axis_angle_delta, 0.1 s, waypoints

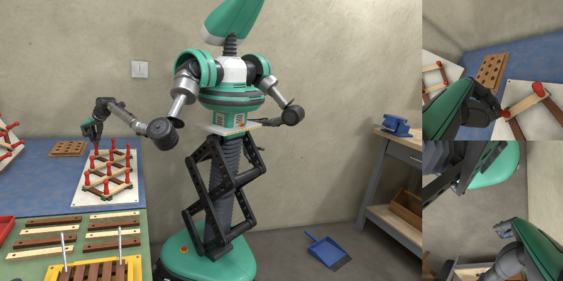R -56 -262 -18, -94 -18 -28, 30 -4 -95, 96, tips 15 -12 123, 21 106 124, 4 106 125, -13 107 122, -28 104 102. L 349 482 94, -3 -1 -100, -96 -26 3, 0, tips 16 -40 125, 23 -51 125, 6 -46 124, -9 -41 61, -21 -40 55. Base. Camera -808 957 557, 64 -69 -34, -71 -70 9

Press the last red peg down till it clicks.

right position: 0.1 0.1 0.1; rotation: -0.97 -0.12 -0.23 0.3; thumb: 0.0 0.0 0.0; index: 0.0 0.0 0.0; middle: 0.0 0.0 0.0; ring: 0.0 0.0 0.0
left position: -0.1 0.0 -0.8; rotation: -0.90 0.42 0.03 0.6; thumb: 0.0 -0.9 -0.3; index: 0.0 0.2 -0.1; middle: 0.0 0.2 0.0; ring: 0.0 0.1 0.1; little: 0.0 0.1 0.1
base: 0.0 0.0 0.0
